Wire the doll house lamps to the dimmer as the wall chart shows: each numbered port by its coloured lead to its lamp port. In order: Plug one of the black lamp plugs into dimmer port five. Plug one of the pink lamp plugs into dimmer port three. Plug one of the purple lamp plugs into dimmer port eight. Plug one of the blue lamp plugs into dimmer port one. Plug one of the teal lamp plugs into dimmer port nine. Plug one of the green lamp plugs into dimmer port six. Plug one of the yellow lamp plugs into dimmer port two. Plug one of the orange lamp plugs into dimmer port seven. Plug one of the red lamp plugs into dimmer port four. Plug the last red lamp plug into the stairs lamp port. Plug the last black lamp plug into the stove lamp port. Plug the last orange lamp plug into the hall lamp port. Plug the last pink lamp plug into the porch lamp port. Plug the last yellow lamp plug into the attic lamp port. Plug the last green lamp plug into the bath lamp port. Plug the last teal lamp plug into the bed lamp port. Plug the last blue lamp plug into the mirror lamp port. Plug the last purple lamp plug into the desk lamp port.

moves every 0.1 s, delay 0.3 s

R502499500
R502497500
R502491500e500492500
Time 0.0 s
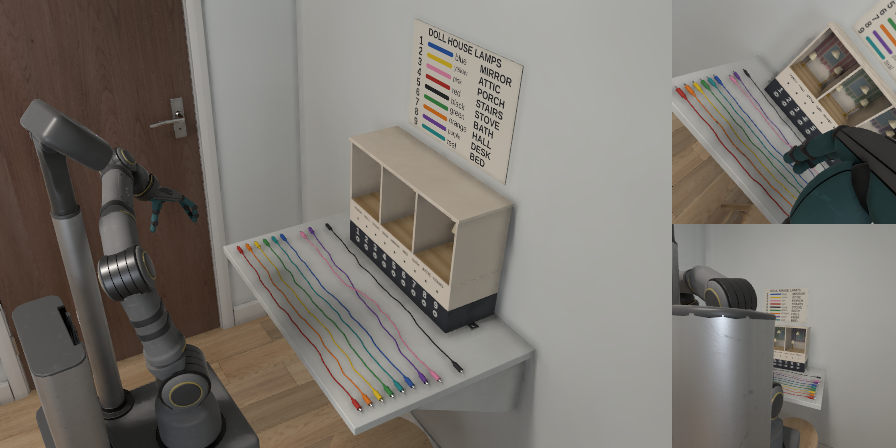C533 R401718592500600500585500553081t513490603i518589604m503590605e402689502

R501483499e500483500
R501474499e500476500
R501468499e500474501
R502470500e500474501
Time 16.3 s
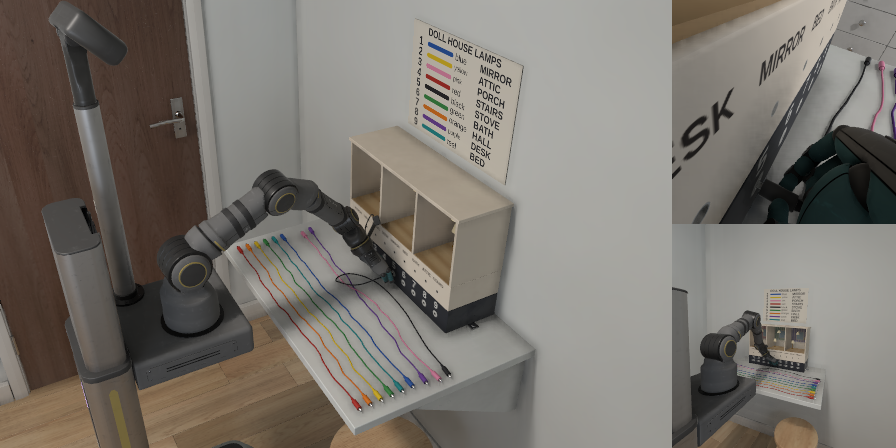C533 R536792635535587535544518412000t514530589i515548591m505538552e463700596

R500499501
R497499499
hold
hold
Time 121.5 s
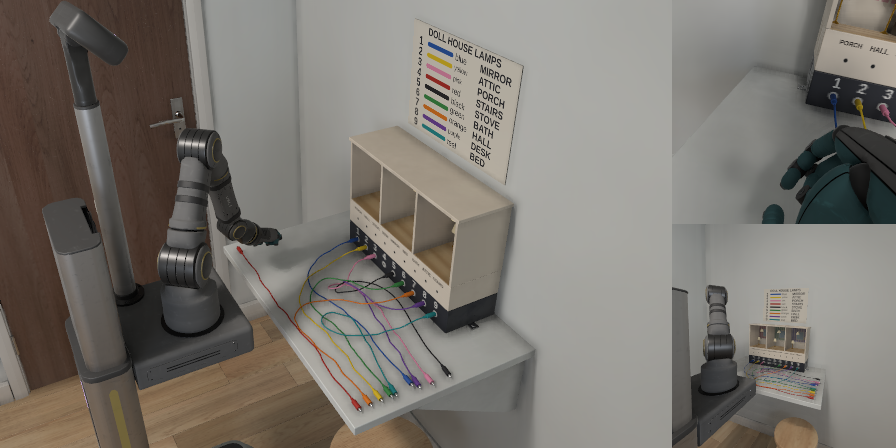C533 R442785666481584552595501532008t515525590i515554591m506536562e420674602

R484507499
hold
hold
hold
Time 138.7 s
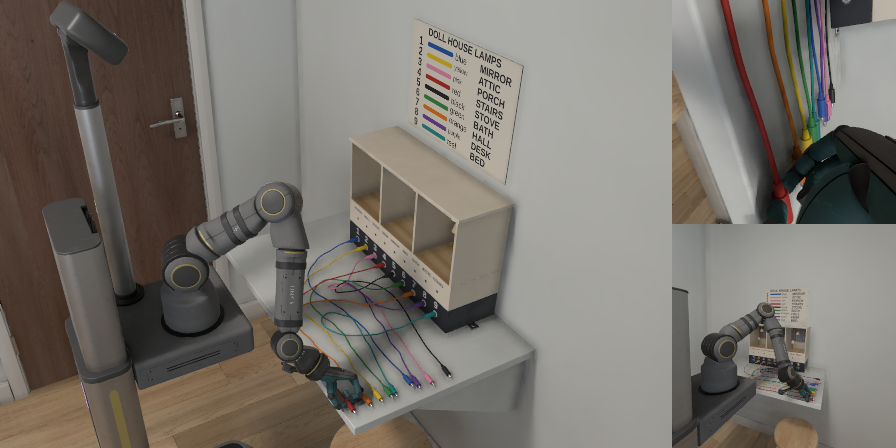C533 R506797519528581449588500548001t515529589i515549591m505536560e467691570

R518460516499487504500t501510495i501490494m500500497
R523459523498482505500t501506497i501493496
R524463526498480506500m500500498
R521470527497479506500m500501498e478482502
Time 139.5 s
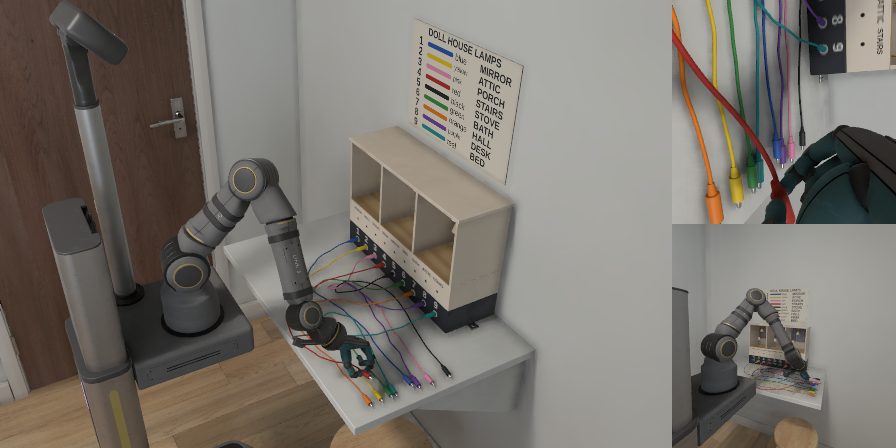C533 R517777532536582456568510573001t515529590i515548591m505537553e452675571

R514489529495479505500
R514490530495479505500
R513490530495479505500
R513490530495478505500
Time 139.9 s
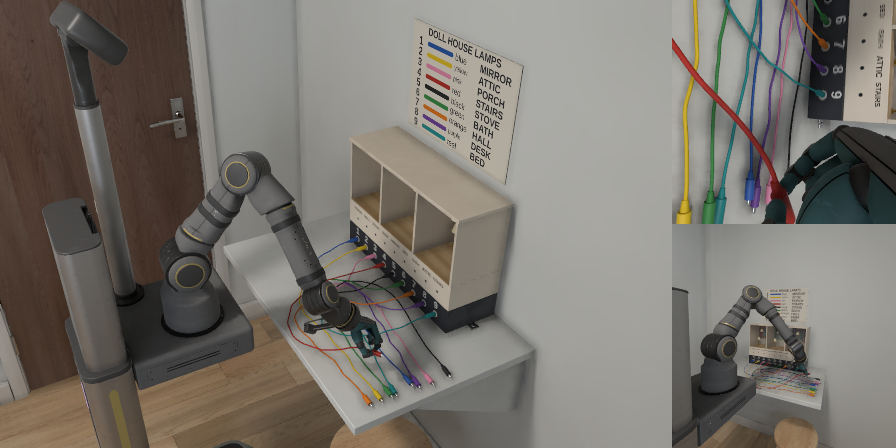C533 R522773541541582460549518585002t515529590i515548591m505538553e450674573

R513490529495478504500
R513490529495479504500
R513490529495479504500t500507497i501493496
R514490529494479505500
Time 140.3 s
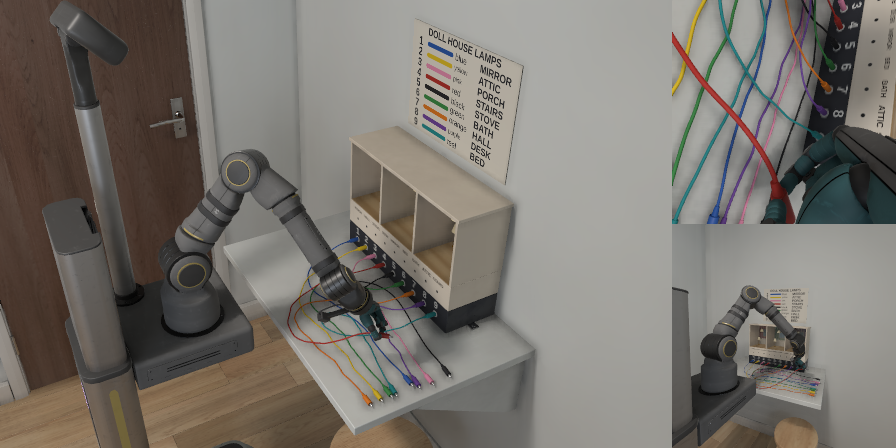C533 R527770551546582466524526594002t515529590i515548591m505538553e450675576

R514489528494479505500
R515491529494479505500t501508496i502492495
R517493531495479504500t500506497i501493496
R522498533495480504500t501508496i502492495
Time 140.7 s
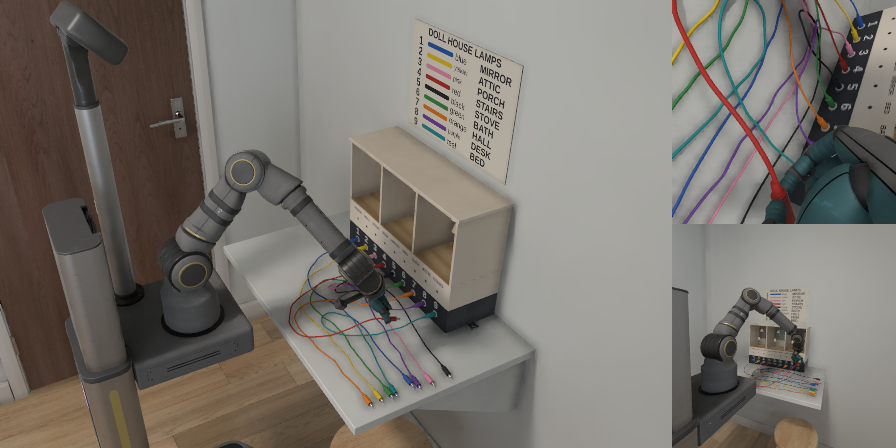C533 R532766563550583474494534594002t515529590i515548591m505538553e452677579

R527503534495481503500t501510495i502490494
R531510534496484502500t501512494i502489493
R533516531497488501500t502513493i502487492
R532519527498491500500t502515492i501486491
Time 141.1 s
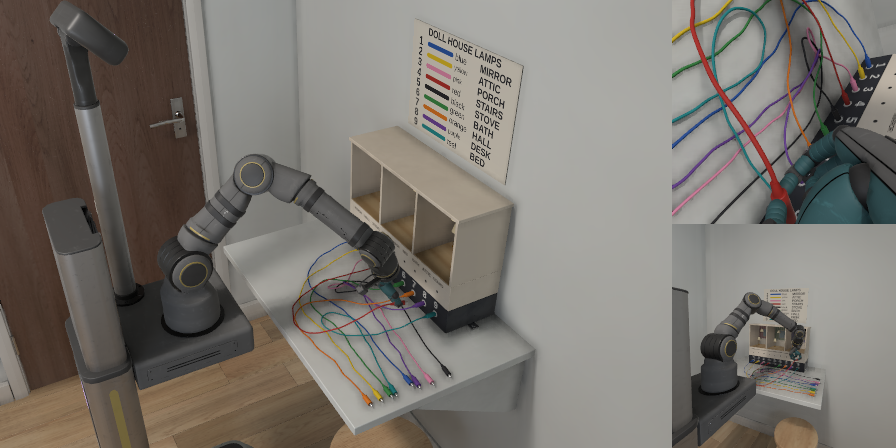C533 R538764573551584480472538588002t515529590i516548591m505538553e457683583

R530518523498494500500i501485490
R525515518499496500500
R518510512499497499500
R511505507
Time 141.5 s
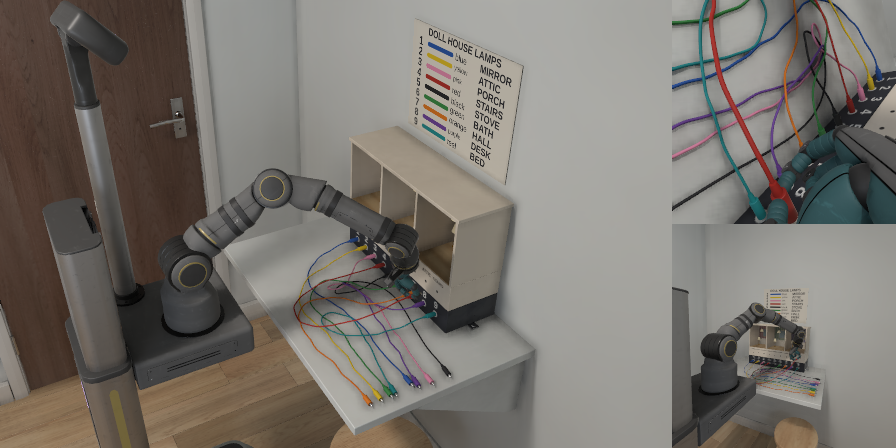C533 R551770585552584484458541581001t515529590i515548591m505538553e466696585

Rt502513492i503487491
Rt502509495i502491494
Rt501506497i501493496
hold
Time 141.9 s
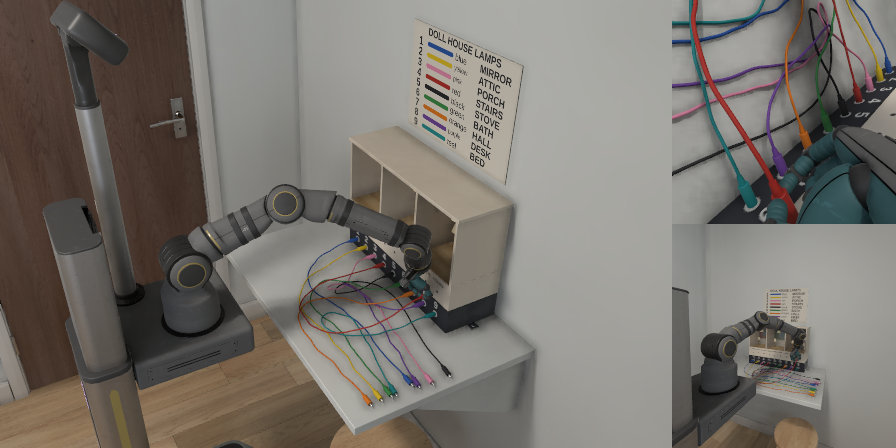C533 R556773588553584485456542579001t515529590i515548591m505538553e470702584

hold
R503499499499498501500
R505499500499496503500
R506499500
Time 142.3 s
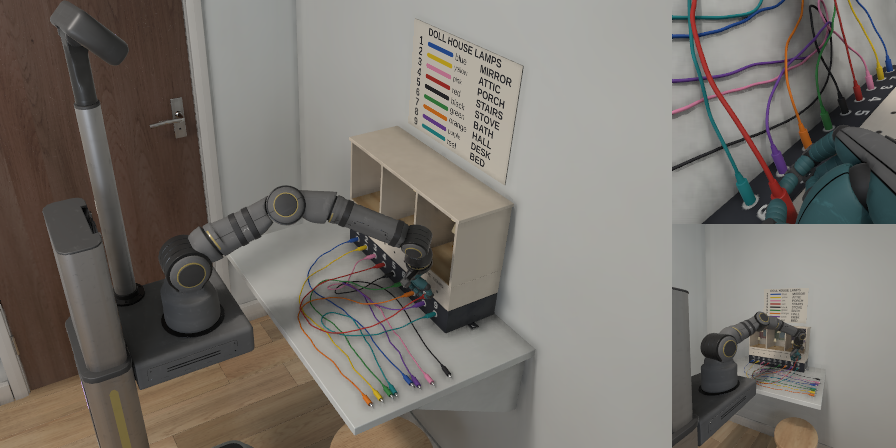C533 R556773588553583485456542580002t515529590i515548591m505538553e470702584

R505500502
R505500502499499500500
R505500503
hold
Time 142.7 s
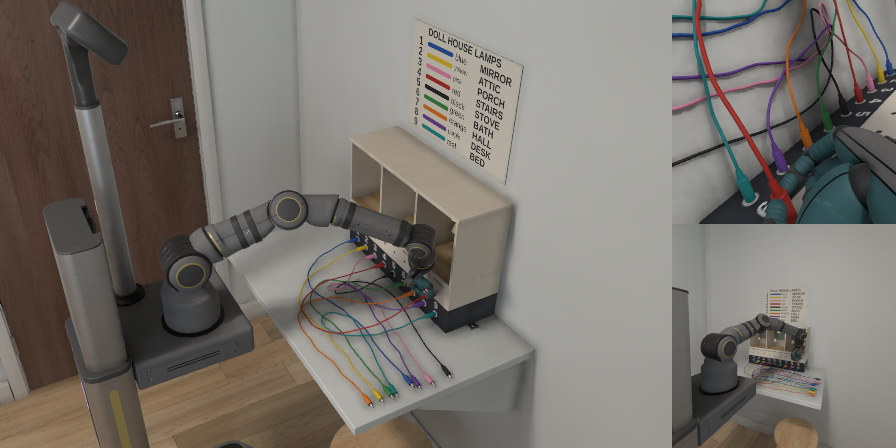C533 R557773588551585486453542578002t515529590i515548591m505538553e472706582

Rt501508497i502492495
R502499501t501510496i502490494
Rt501511495i502489493
Rt501513494i502487492
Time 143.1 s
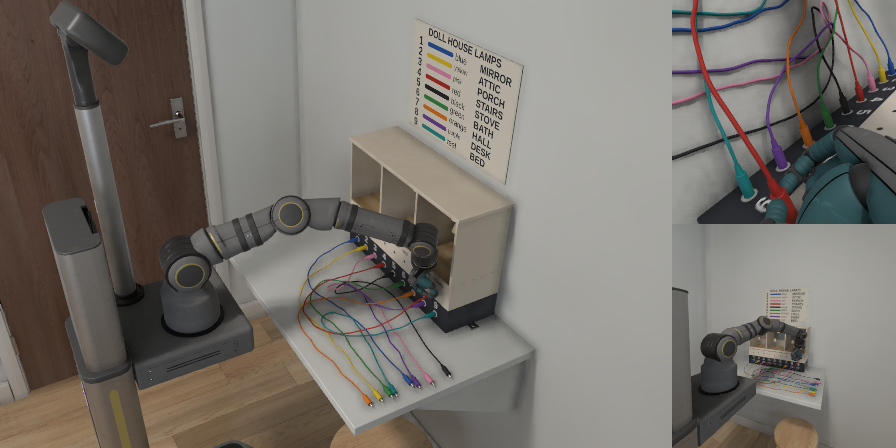C533 R558773589551585485452543577002t515529590i515548591m505538553e473708582

Rt501515492i503485490
R503500502
R506500504t501516491i502484489
R509499505
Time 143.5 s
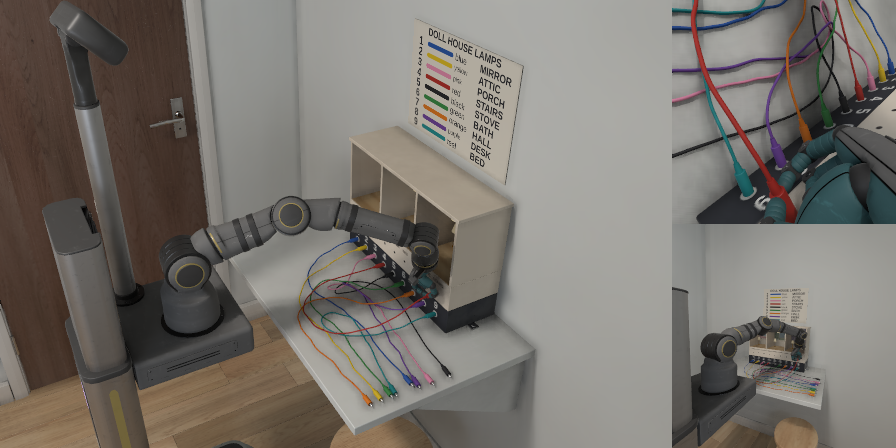C533 R559773589552584485452543577001t516529590i517548591m505538553e473708582

R510499505
R510498506
R510499506
R508499503
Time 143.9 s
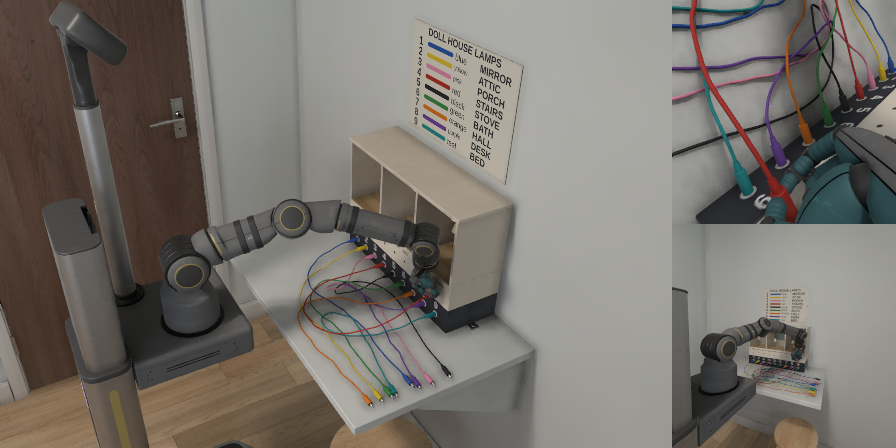C533 R560773589551585485452542577001t516530589i516548591m505538553e474711580

R507499501
R502499500
R497499498
R495499498
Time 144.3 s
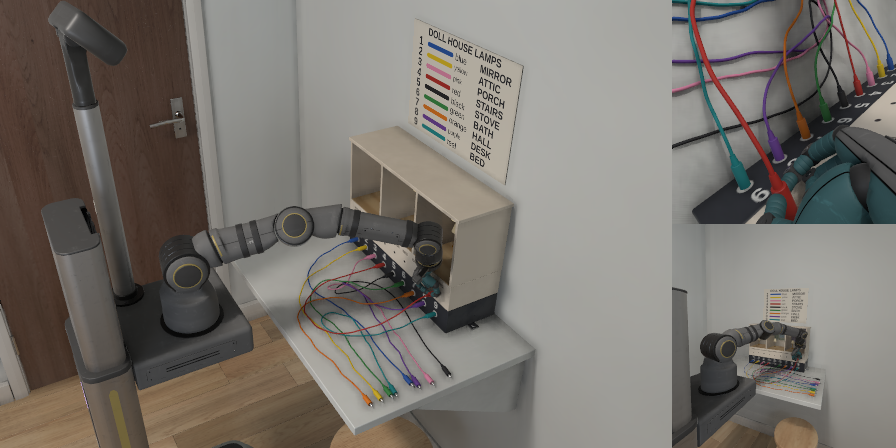C533 R561773590551585485452542577000t518531588i516549591m505538553e475714579

hold
hold
Rt501513493i503485491
Rt501515492i503483490
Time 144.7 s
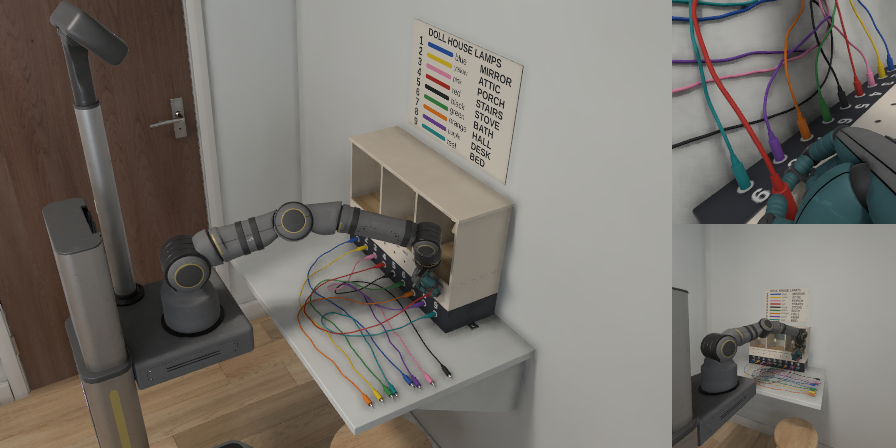C533 R560773590552584486452543577000t516531589i515549592m505538553e474710581

Rt501511494i503487492
Rt500504498i501495498
Rt500499500i500500499
Rt500499500i500501500
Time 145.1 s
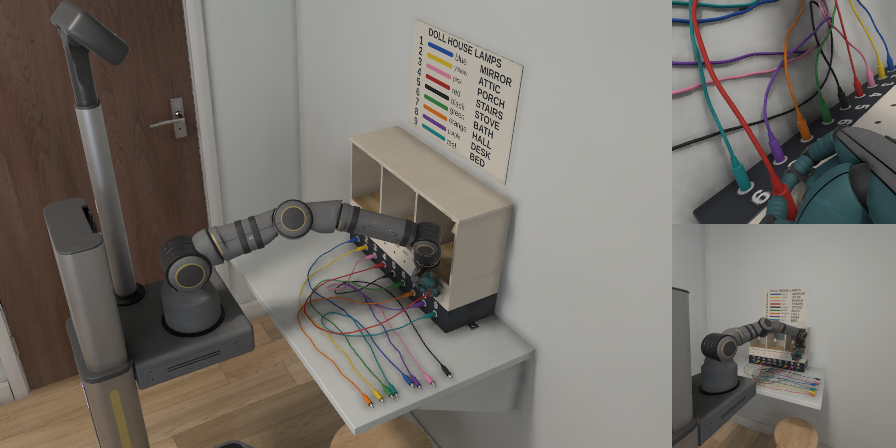C533 R560773590552584485452543577000t516531589i515549592m505538553e474710581

Rt500498500i500502499
Rt500498500i500502499
Rt500496500i499503499
hold
Rt500498500i500503500m500499502
Ri500501500m500500505
